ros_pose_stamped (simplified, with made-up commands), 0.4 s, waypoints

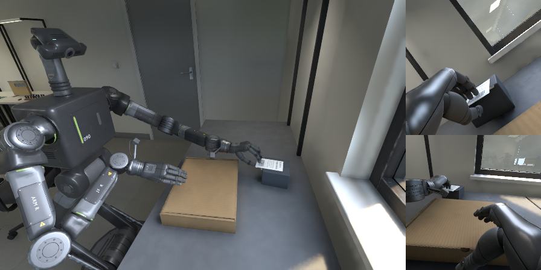R 404 -5 100, 39 52 -76, 92 -25 30, 96, tips 15 -12 123, 21 106 124, 4 107 126, -13 107 122, -28 105 102. L 746 151 79, 70 -13 -70, -69 13 -72, 21, tips 15 -29 125, 21 -65 126, 4 -65 126, -13 -65 122, -28 -68 109. Base. Camera 684 -626 611, -20 87 -45, 98 19 -7
right_pose: {position: {x: 0.4041, y: -0.0052, z: 0.0999}, orientation: {x: -0.716, y: -0.607, z: -0.337, w: 0.074}}
right_gripper: {position: 0.0960}
right_thumb: {thumb_x: 0.0150, thumb_y: -0.0125, thumb_z: 0.1229}
right_index: {index_x: 0.0208, index_y: 0.1058, index_z: 0.1241}
right_middle: {middle_x: 0.0043, middle_y: 0.1067, middle_z: 0.1256}
right_ring: {ring_x: -0.0126, ring_y: 0.1070, ring_z: 0.1215}
right_little: {little_x: -0.0279, little_y: 0.1047, little_z: 0.1020}
left_pose: {position: {x: 0.7459, y: 0.1514, z: 0.0789}, orientation: {x: -0.589, y: 0.708, z: -0.300, w: 0.248}}
left_gripper: {position: 0.0207}
left_thumb: {thumb_x: 0.0153, thumb_y: -0.0292, thumb_z: 0.1246}
left_index: {index_x: 0.0211, index_y: -0.0651, index_z: 0.1255}
left_middle: {middle_x: 0.0038, middle_y: -0.0647, middle_z: 0.1255}
left_ring: {ring_x: -0.0126, ring_y: -0.0654, ring_z: 0.1217}
left_little: {little_x: -0.0277, little_y: -0.0676, little_z: 0.1093}
base: {forward: 0.0000, left: 0.0000, turn_left: 0.000}

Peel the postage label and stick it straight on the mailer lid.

right_pose: {position: {x: 0.4037, y: -0.0051, z: 0.1001}, orientation: {x: -0.716, y: -0.607, z: -0.337, w: 0.074}}
right_thumb: {thumb_x: 0.0153, thumb_y: -0.0118, thumb_z: 0.1237}
right_index: {index_x: 0.0207, index_y: 0.1059, index_z: 0.1237}
right_ring: {ring_x: -0.0129, ring_y: 0.1067, ring_z: 0.1217}
right_little: {little_x: -0.0278, little_y: 0.1049, little_z: 0.1021}
left_pose: {position: {x: 0.7561, y: 0.1504, z: 0.0777}, orientation: {x: -0.590, y: 0.708, z: -0.299, w: 0.249}}
left_gripper: {position: 0.0201}
left_thumb: {thumb_x: 0.0154, thumb_y: -0.0293, thumb_z: 0.1247}
left_index: {index_x: 0.0211, index_y: -0.0650, index_z: 0.1251}
left_middle: {middle_x: 0.0038, middle_y: -0.0644, middle_z: 0.1255}
left_ring: {ring_x: -0.0126, ring_y: -0.0648, ring_z: 0.1217}
left_little: {little_x: -0.0276, little_y: -0.0674, little_z: 0.1092}
base: {forward: 0.0001, left: 0.0002, turn_left: 0.000}
